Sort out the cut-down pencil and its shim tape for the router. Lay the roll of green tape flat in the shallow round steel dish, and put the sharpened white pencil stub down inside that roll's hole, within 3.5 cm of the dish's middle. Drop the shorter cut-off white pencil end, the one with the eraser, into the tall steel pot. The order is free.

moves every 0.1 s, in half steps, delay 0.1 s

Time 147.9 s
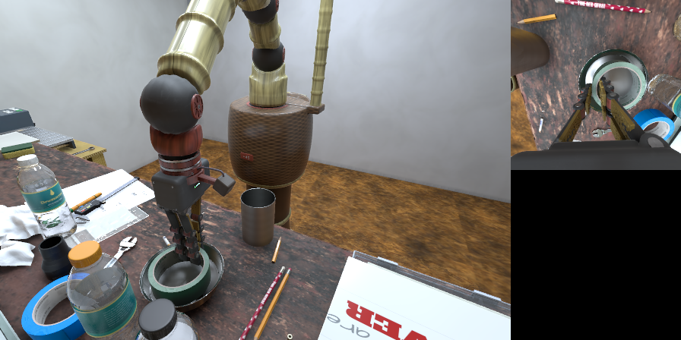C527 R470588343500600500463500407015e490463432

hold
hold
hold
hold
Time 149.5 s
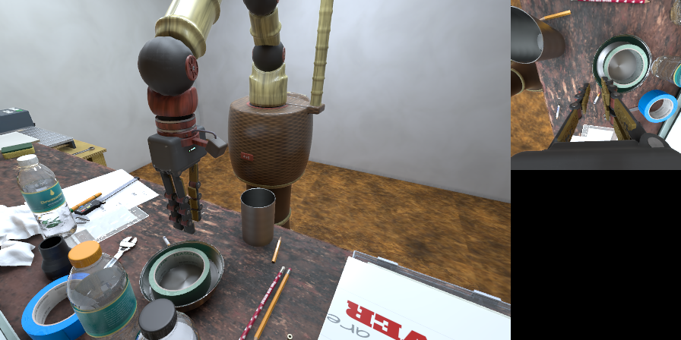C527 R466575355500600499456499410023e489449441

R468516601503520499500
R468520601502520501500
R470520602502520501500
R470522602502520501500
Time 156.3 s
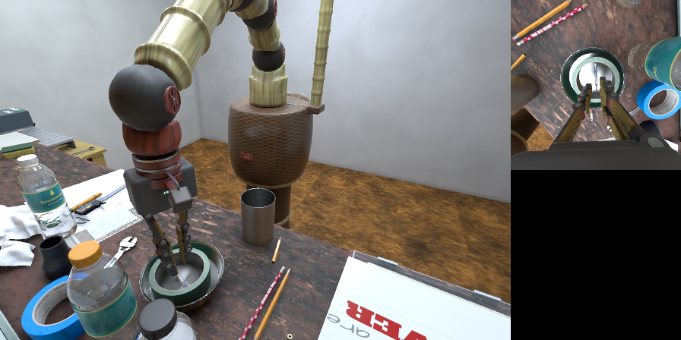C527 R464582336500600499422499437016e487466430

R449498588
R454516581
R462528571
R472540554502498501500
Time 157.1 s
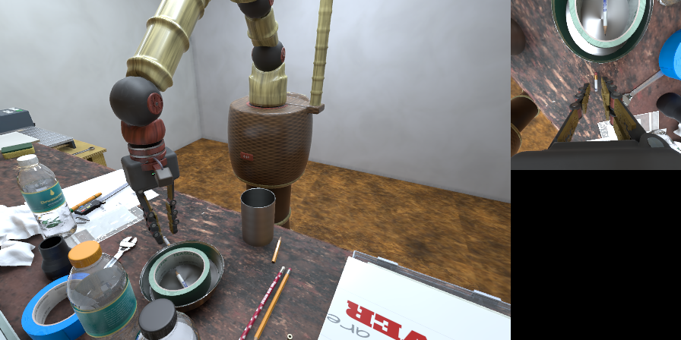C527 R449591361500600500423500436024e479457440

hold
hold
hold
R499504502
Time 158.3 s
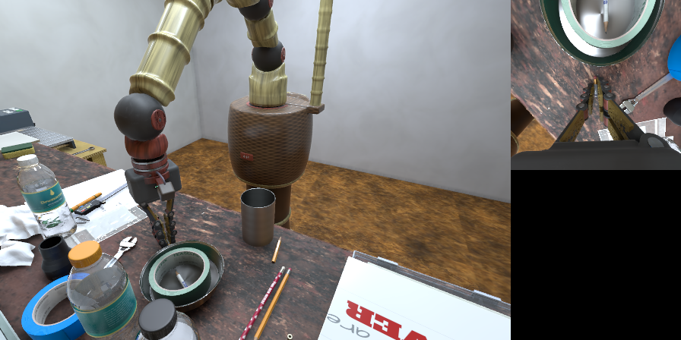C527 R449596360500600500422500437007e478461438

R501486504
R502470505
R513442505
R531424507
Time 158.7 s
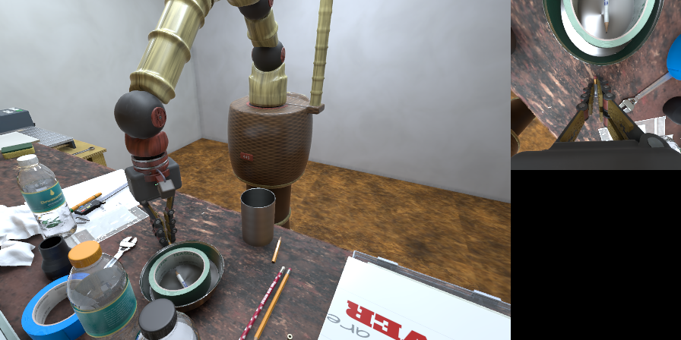C527 R450594361500600500422500437006e479459439

R555418512
R575424516
R589436517
R594444517
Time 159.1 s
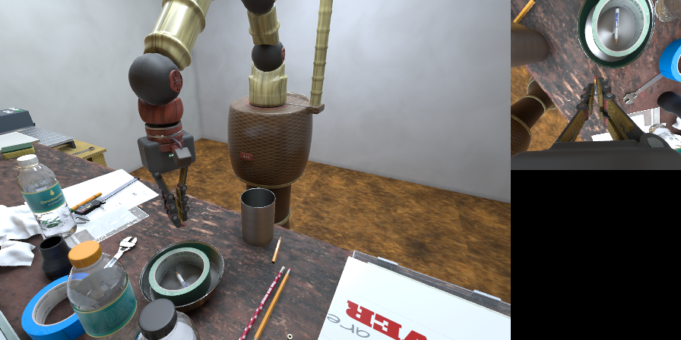C527 R460579362499600499422499437006e486447445

R596448518
R596448518
R596448518
R596450518
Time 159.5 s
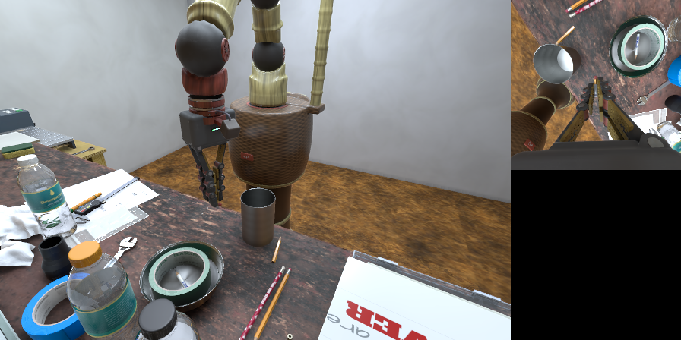C527 R480569366499600499422499437006e497437451

R592466516
R580486514
R550508509
R521518506
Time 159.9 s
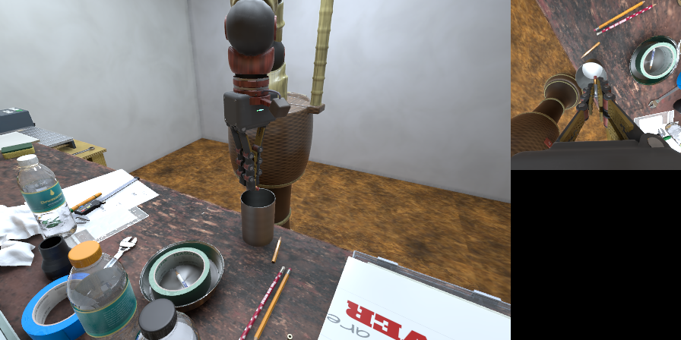C527 R499562369499600500422499437006e506432455

R502516505
hold
hold
hold
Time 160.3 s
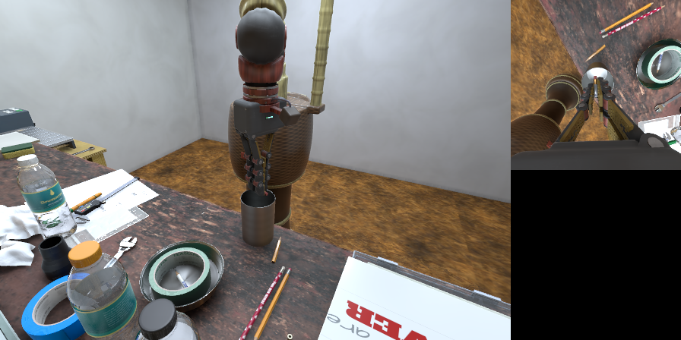C527 R502565369500600500422500437006e507433454

hold
hold
R499506502
R499516502
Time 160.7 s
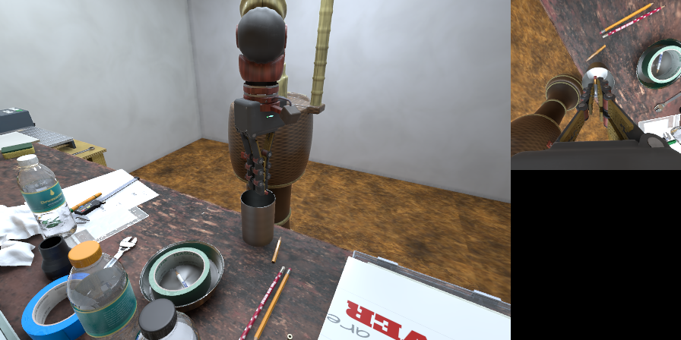C527 R502565369500600500422500437006e507433454

R497528501
R498534499
R499532502
R499520502498500499510
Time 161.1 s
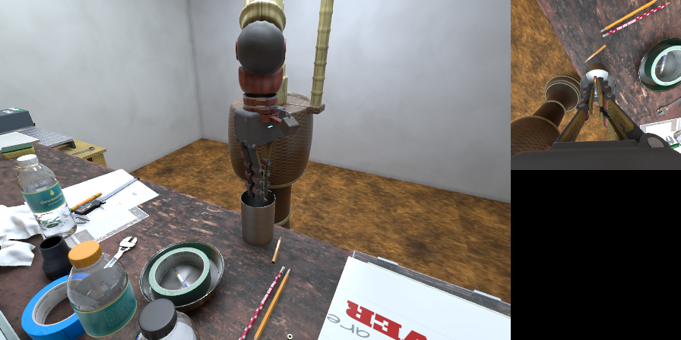C527 R502571369500600500422500437006e507436452

R499506502498500499509
hold
hold
hold
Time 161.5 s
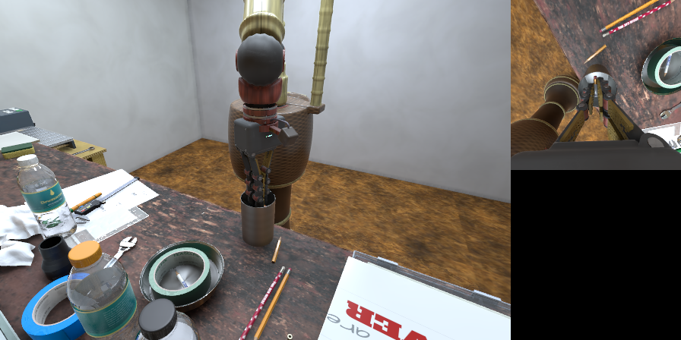C527 R502574368500600500422500437006e507437451

R499498504
hold
hold
hold
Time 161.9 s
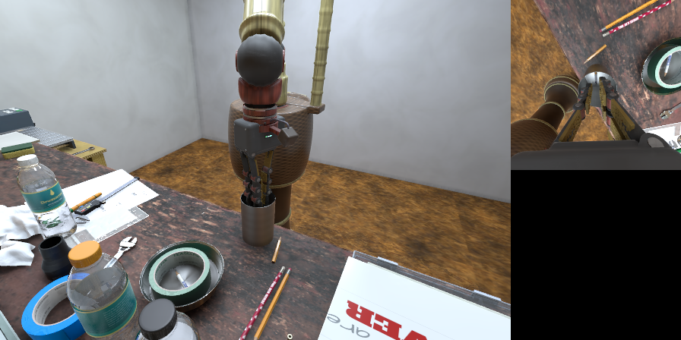C527 R502574369500600500422500437015e507437451

R499482502
R499464502500500500540
R499434502500500500540
R501412504500500500540
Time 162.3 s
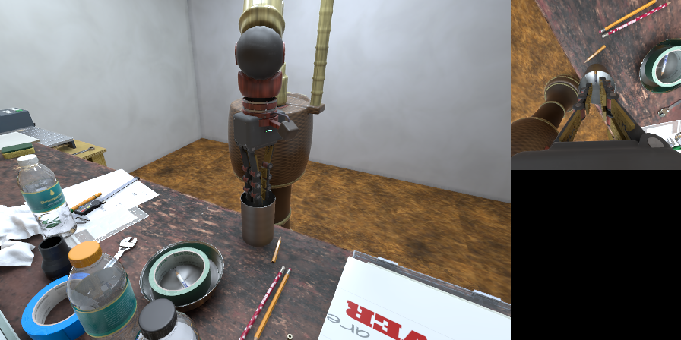C527 R502570368500600500422500437015e507436452

R501396504500500500540
R500402506500500500540
R499424504500500500540
R499452502502500501540
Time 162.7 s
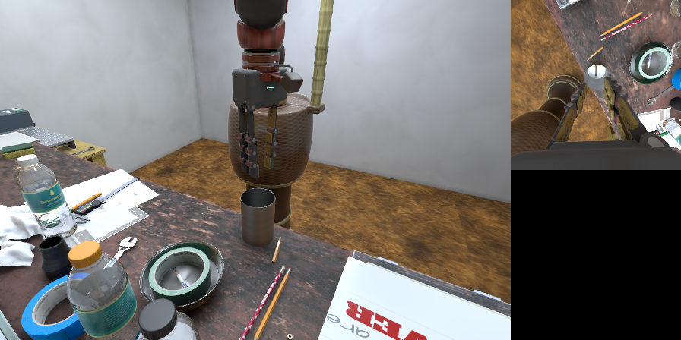C527 R502551369500600499422499437042e507428460

R498478499502500501540
R499492502500500500535
hold
hold
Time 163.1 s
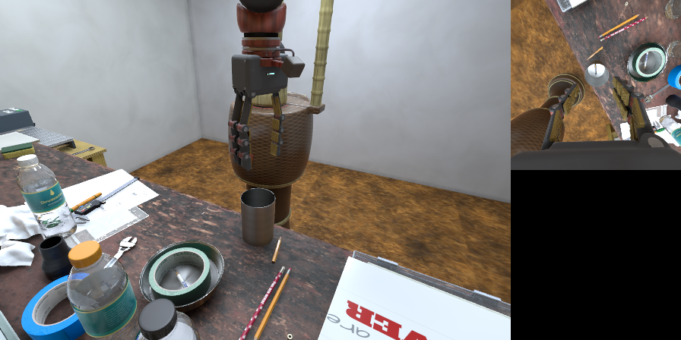C527 R502547368500600500422500437077e507426461

R499494504
hold
hold
hold
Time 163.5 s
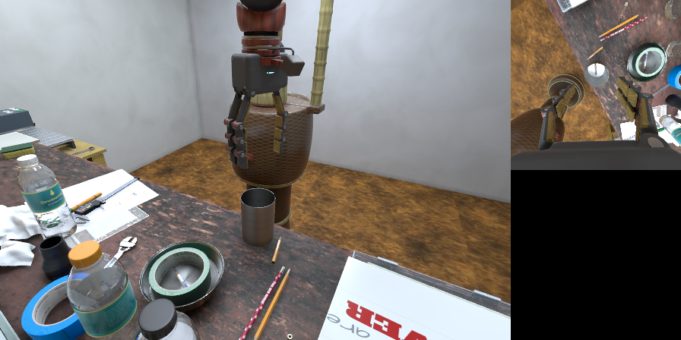C527 R502547369500600499422499437090e507426462

hold
hold
hold
hold
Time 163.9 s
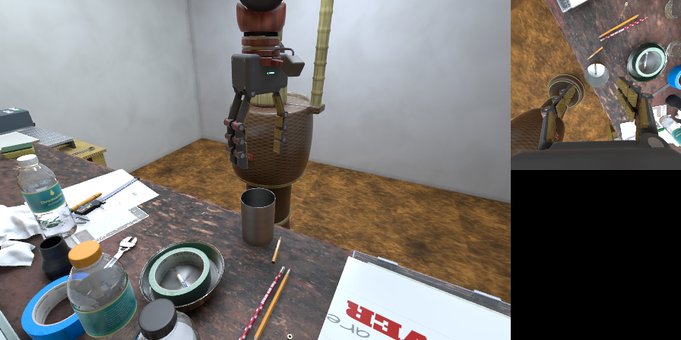C527 R502547368500600499422499437090e507426461

hold
hold
hold
hold
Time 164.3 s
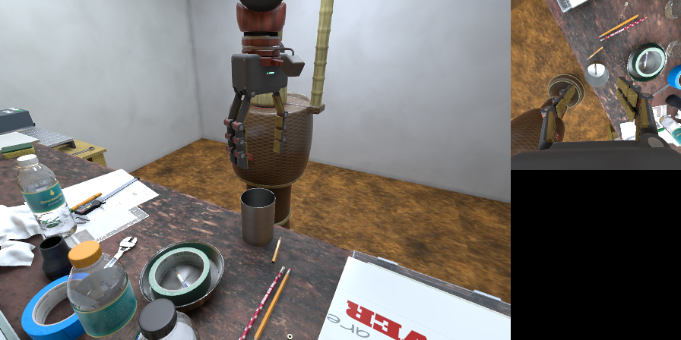C527 R502547369500600499422499437090e507426461

done
